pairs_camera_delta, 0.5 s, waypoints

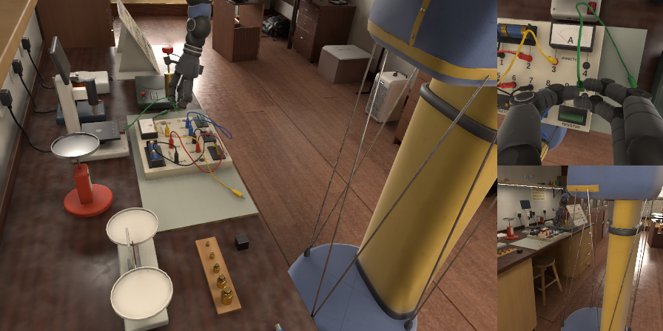R -239 -200 1202, -31 89 34, -43 -45 78, 0, tips 0 -12 160, 15 14 162, -15 0 156. Base. Camera 1431, 9 -80 -59

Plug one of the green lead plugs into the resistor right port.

position x=+14 y=+12 z=+24 rotation rx=-6.1 ry=-7.4 rz=+1.5 thumb thumb_x=+0 thumb_y=+18 thumb_z=-12 index index_x=+0 index_y=-19 index_z=-11 middle middle_x=+0 middle_y=-5 middle_z=-3 | base forward=+0 left=+0 turn_left=+0.0
